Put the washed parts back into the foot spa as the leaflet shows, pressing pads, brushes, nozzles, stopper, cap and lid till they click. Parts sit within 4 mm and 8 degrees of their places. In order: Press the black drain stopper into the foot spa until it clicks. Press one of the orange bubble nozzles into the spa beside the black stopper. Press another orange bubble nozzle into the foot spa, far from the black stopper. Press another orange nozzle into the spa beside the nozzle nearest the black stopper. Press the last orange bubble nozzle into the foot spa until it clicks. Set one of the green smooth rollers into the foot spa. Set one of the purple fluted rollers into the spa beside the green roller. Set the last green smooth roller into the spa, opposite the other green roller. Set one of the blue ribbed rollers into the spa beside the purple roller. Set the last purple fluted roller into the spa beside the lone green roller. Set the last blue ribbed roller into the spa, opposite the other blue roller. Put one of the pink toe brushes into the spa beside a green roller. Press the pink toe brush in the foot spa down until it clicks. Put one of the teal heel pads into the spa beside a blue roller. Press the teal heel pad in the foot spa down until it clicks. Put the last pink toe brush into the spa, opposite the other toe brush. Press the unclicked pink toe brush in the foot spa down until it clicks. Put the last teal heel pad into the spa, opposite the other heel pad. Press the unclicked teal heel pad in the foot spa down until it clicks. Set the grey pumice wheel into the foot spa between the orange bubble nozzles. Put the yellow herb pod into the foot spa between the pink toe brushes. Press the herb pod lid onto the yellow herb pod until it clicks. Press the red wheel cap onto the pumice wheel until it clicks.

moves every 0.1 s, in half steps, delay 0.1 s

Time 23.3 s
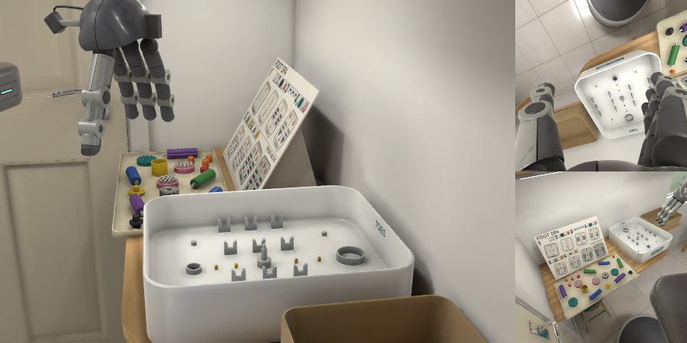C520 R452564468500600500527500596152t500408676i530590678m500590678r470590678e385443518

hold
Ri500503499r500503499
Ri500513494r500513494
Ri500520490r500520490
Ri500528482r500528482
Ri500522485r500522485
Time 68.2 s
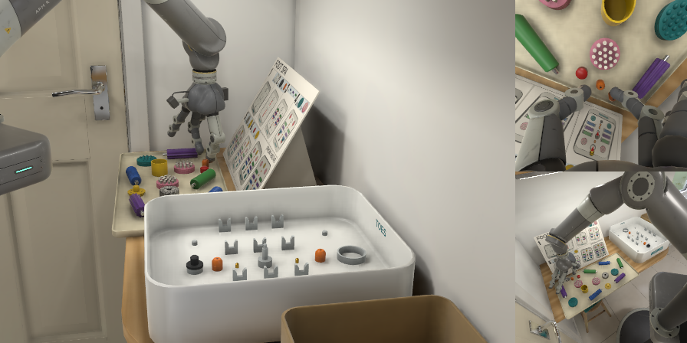C520 R468627631497600504444495583030t500472675i530625657m500525678r470625657e421503560

R499522498501500502500t500504500m500496500
R499514498t500504500m500495500
R500506500500500500500t500504500m500495500
Rt500504500
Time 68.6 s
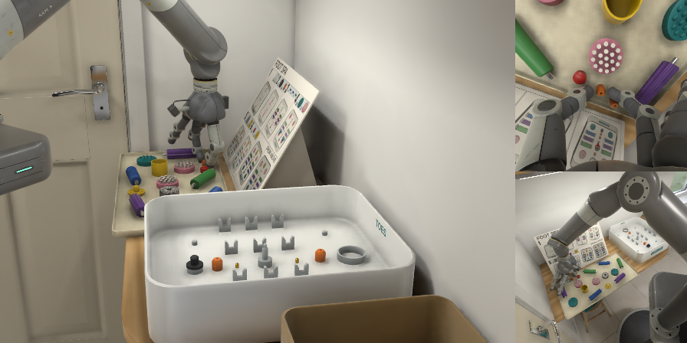C520 R468631631497600505444494583021t500476675i530625657m500520678r470625657e423506561

Rt500504500m500495500
Rt500504500m500495500
Rt500499500m500499499
Rt500503499i500497502m500494497r500498501
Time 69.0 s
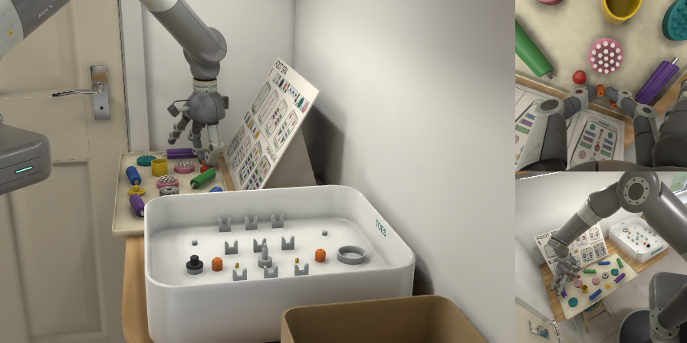C520 R468631631497600505444494583014t500479676i530625657m500517678r470625657e423506561

Rt500507497i500493506m500488495r500494505
Rt500510496i500493506m500485494r500493506
R501496497t500510496i500492506m500487495r500492506
R500480493t500510496i500492506m500487495r500492506
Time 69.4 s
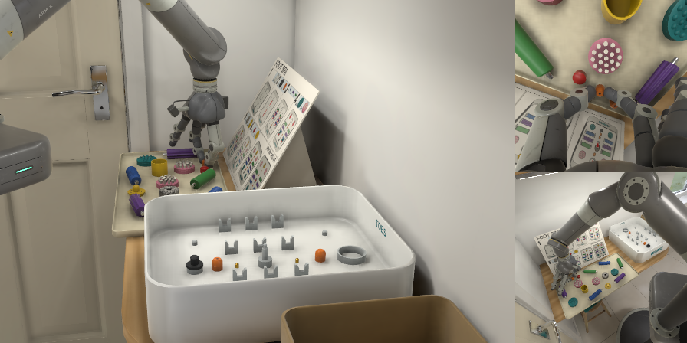C520 R468631631497600505444495583012t500479675i530619662m500515677r470619662e423506561

R502460482i500492506r500492506
R508452447i500492505r500492505
R513452412500498500500t500510497i500492505r500492505
R520458389i500492505r500492505
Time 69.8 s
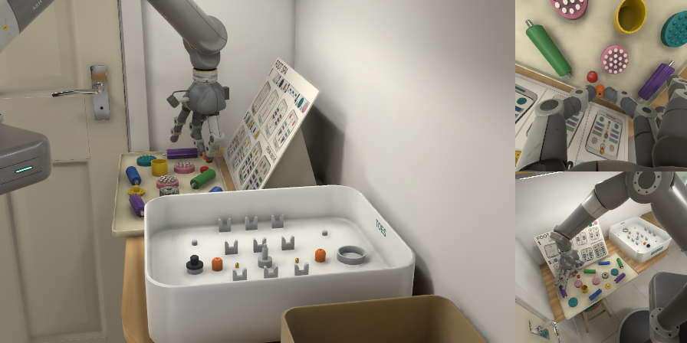C520 R470622619498600505443495582012t500479675i530608669m500515677r470608669e421497552

R520464381498498501500i500492505r500492505
R519468380498498501500i500492504r500492505
R519470380498498501500
R517472378498498501500i500495502e476466442
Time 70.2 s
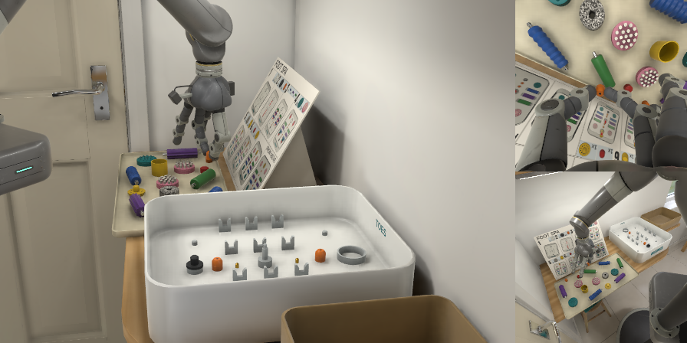C520 R473615596498600505442495581012t500480675i530599674m500515677r470600674e418489539

R517472378499498503500i500496502e475468444
R519474377498498501500
R519476377498498501500
R520476379
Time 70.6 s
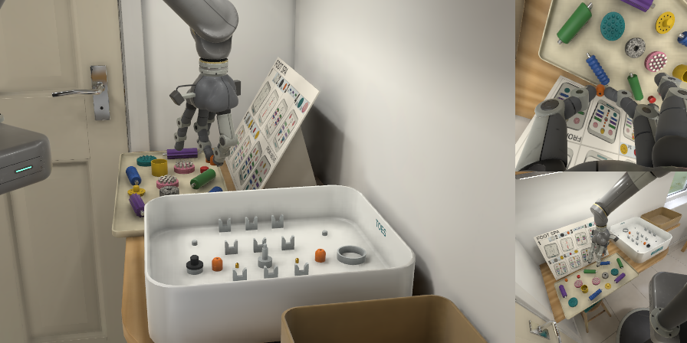C520 R478608565497600505441494580012t500480675i530595676m500515677r470598675e411480523

R520476379500498500500
R519478377
R517480378498498501500
R519484377
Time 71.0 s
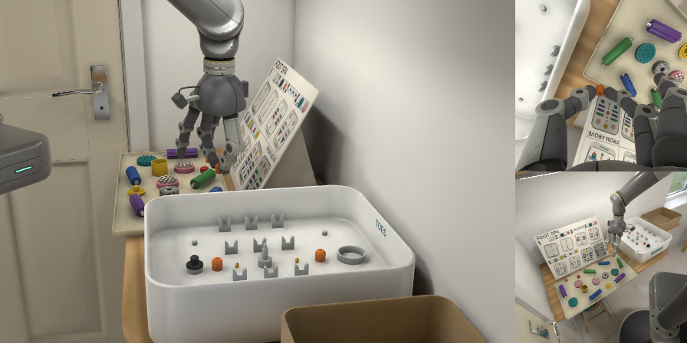C520 R482603538497600505439494579012t500480675i530594676m500515677r470598675e407478512

R521488376498498501500
R521496376
R519504377497498499500
R520516379499498498500
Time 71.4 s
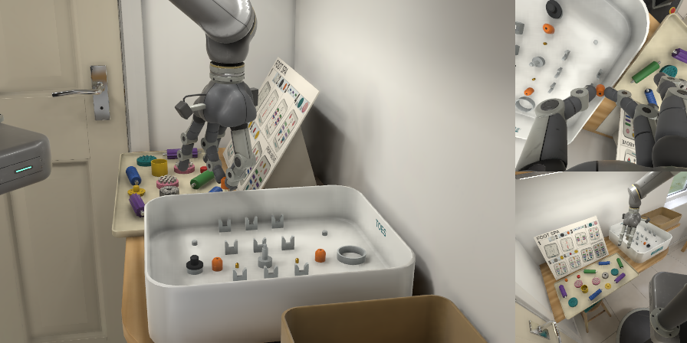C520 R486602514496600505438494578012t500480675i530594676m500515677r470598675e407478505

R518528382500498500500e525520462
R517540392
R515548411
R508548437
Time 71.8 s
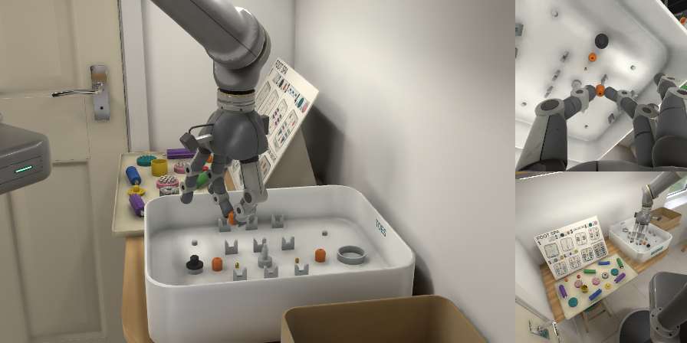C520 R491610486496600505437494577012t500480675i530594677m500515677r470598675e414484494

R504542466
R501524487
R501508497
hold
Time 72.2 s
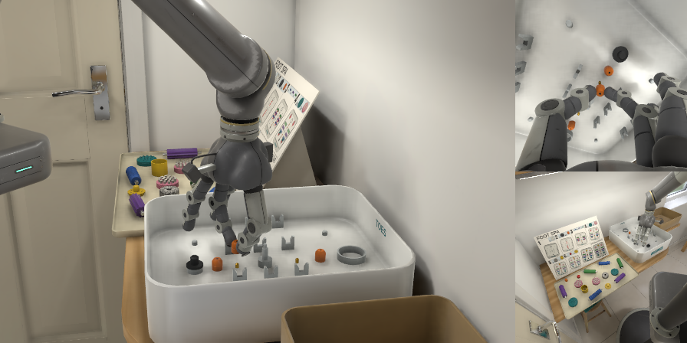C520 R492616482496600505437494578012t500480675i530594677m500515677r470598675e417487491

hold
R501508502499498498500
R501518502
R499522503
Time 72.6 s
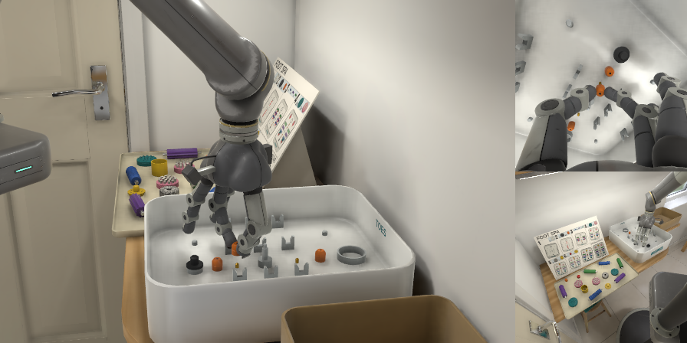C520 R492618482497600504437495577012t500480675i530594677m500515677r470598675e417487491

R500520500
R500516500
R500514500
R500510500
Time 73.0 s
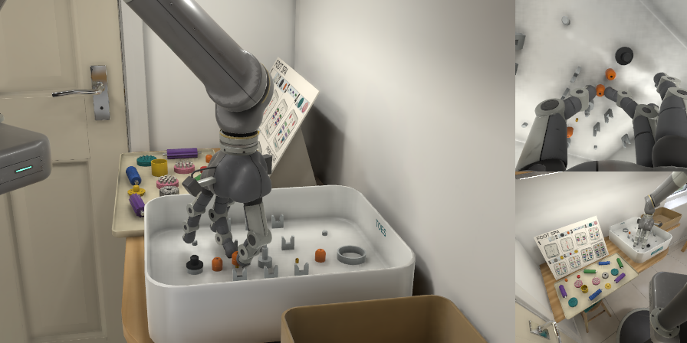C520 R492622482497600504437495577012t500480675i530594677m500515677r470598675e419489490

hold
hold
R500510500t500518492i500504498m500475489r500502498
R499516498t500529485i500505498m500460477r500503498
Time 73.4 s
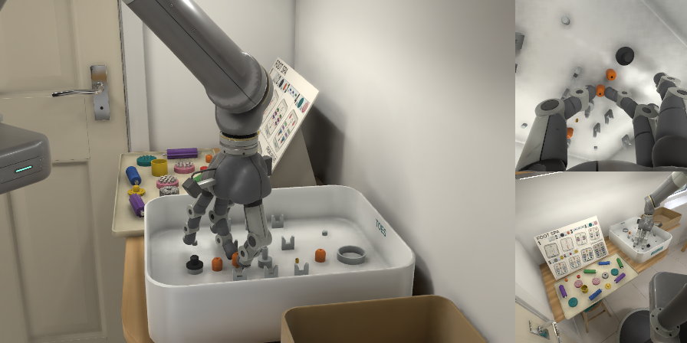C520 R492622482497600504437495577012t500480675i530594676m500515677r470598675e419489490

R499522498t500532482i500503499m500456472r500501499
R498524501t500531483i500499500m500455472r500497501
R498528501t500530485m500454471
R497532499i500497501r500496502
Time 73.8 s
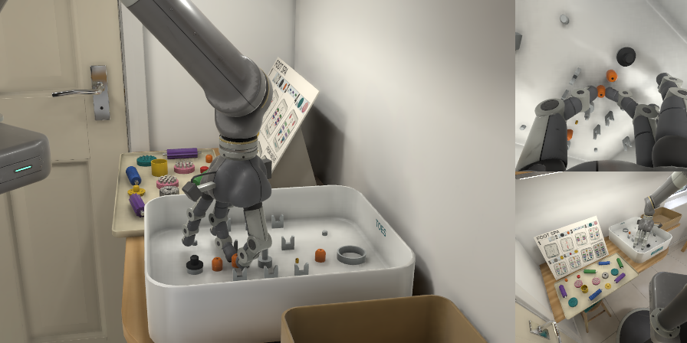C520 R492624482498600504437496577010t500483673i530597675m500516677r470598675e420490490

R497530499m500453470
R496534501
hold
hold
hold
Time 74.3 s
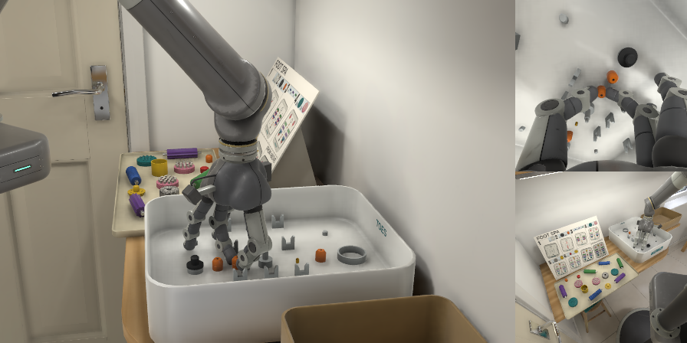C520 R492625482498600504436496577010t500483673i530595676m500516676r470595676e421490489

R494534502
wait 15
R494524502t500522490m500463480
R494514502t500508497m500486495
R494508502t500499500m500500501
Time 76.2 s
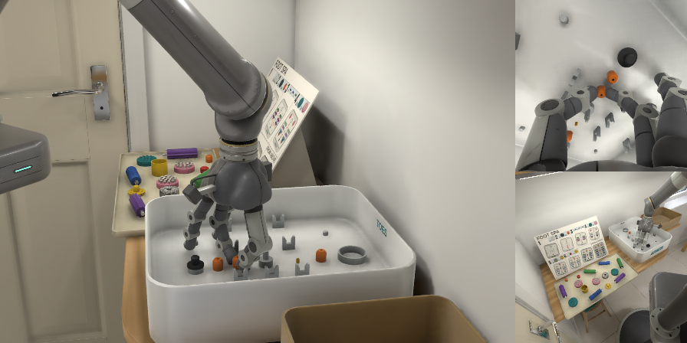C520 R492625482498600504436496577011t500482673i530595676m500516677r470595676e420490489

R496502501t500498500m500502500
R496498501t500498500m500503500
R496490501t500497500m500504500
R494466506500506500500t500491501i500514493m500510501r500514492
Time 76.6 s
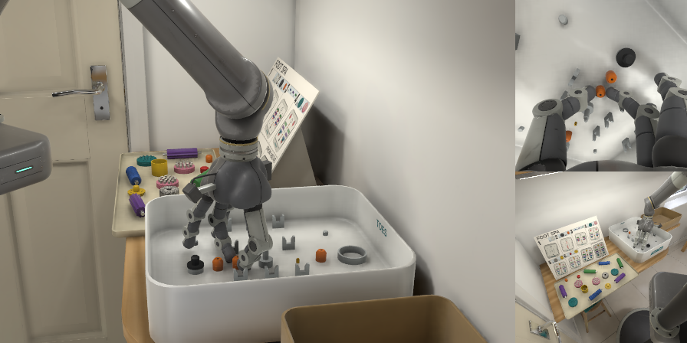C520 R492624482497600504436495577016t500478674i530595676m500518677r470595676e420490489

R494440516500516500500t500489502i500520489r500519489
R486428540501536502500t500493502i500523486r500520488
R478430565501558502500i500515489r500517488
R473444583500570500500i500510491r500512491
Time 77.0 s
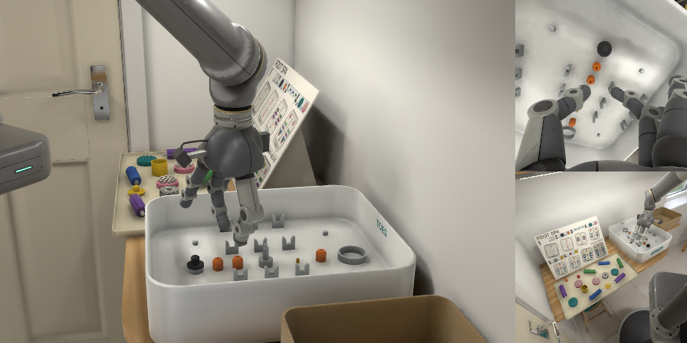C520 R488609490498600505460495592035t500469676i530619662m500527678r470616664e410481497

R469462595500574500500m500501500r500508493
R469476602501572502500i500503497
R472484605501570502500i500503498r500502498
R472492605501568502500
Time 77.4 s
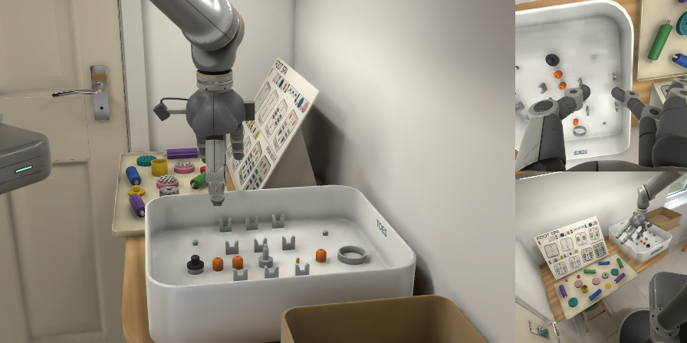C520 R483603510501600505508495600035t500469676i530617663m500528678r470623658e403476506

R470496606501566502500i500505496
R472500603500564500500i500506495e478492546
R474502599500562500500e484496544
R474506599501564502500
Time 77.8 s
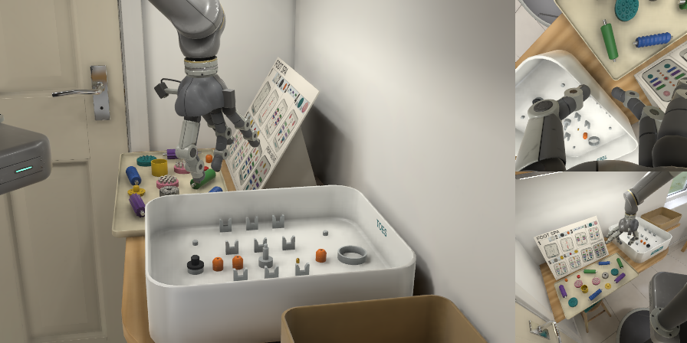C520 R476602533503600504556495583035t500469676i530623659m500528678r470625657e397473516

R476506598503566501500
R477508599502564499500
R479508598500564500500
R480510600500566500500
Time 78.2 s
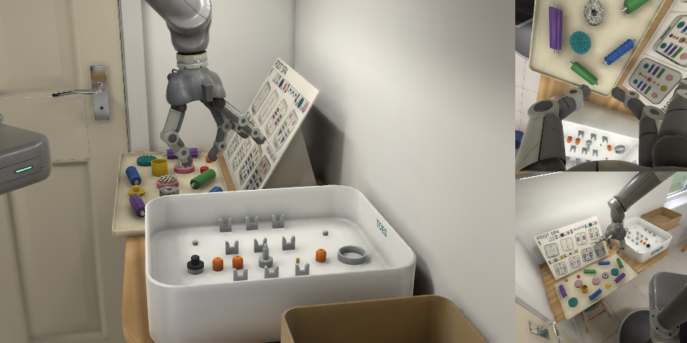C520 R470604558505600501592495540035t500469676i530623658m500528678r470625657e395473528

R479512603502566499500
R481512606502566499500
R485514608502568499500
R490518612502568499500
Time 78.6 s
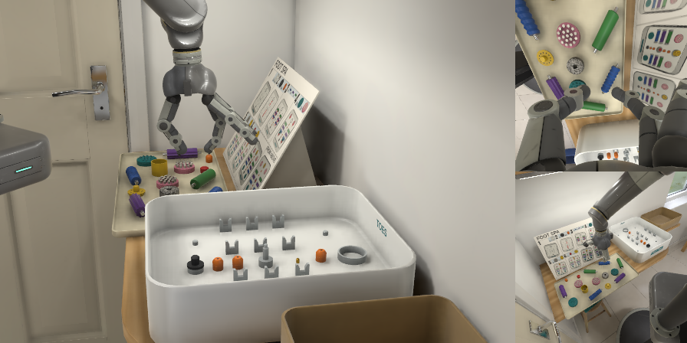C520 R466607582505600499599495489035t500469676i530623658m500528678r470625657e397477540

R495520611500568500500
R499522611500568500500
R502526611502568499500e509548585
R506526611502568499500
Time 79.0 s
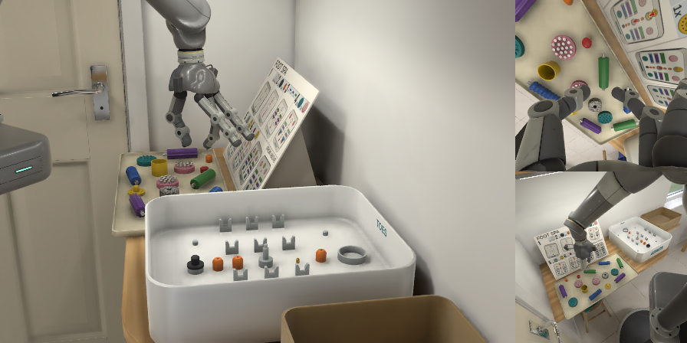C520 R466611604504600496584495445035t500469676i530623658m500528678r470625657e400483553

R509526612502566499500
R511526608502566499500
R509526600502562499500
R507526587502552499500
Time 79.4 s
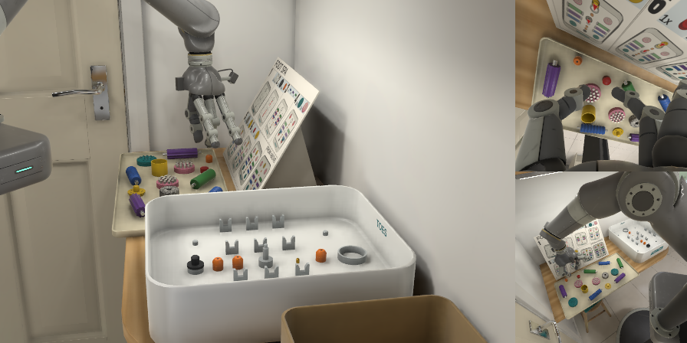C520 R468617628502600494545494411035t500469676i530623658m500528678r470625657e402498572

R505528562501538497500
R505526537503524498500
R501514516503510498500
hold
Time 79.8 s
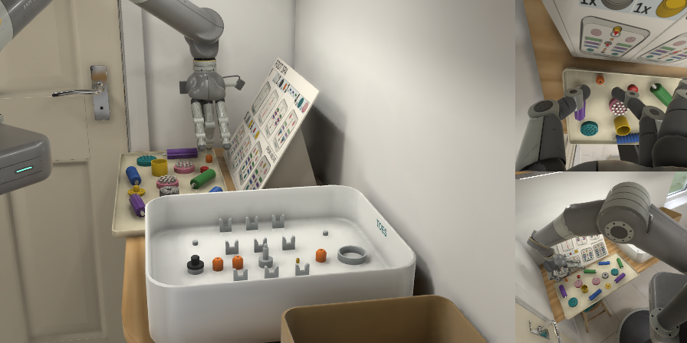C520 R469623641501600494521494402035t500469676i530623658m500528678r470625657e403510583

hold
hold
hold
R504516499t500502500m500498500
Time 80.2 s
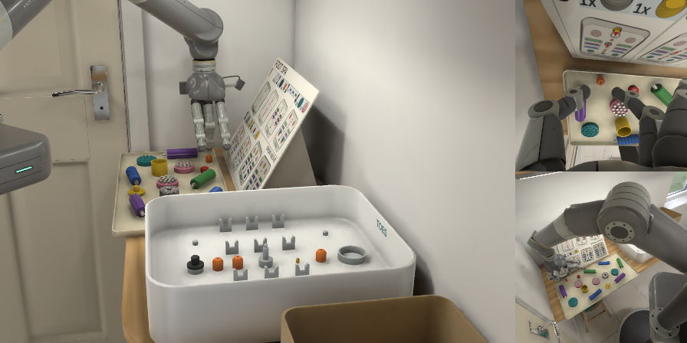C520 R469622640502600495521495402035t500469676i530623658m500528678r470625657e403510583

R506532498t500505500m500495500
R504536499t500505500
R503530501501500502500t500505500m500495500
R500522500t500505500m500495500
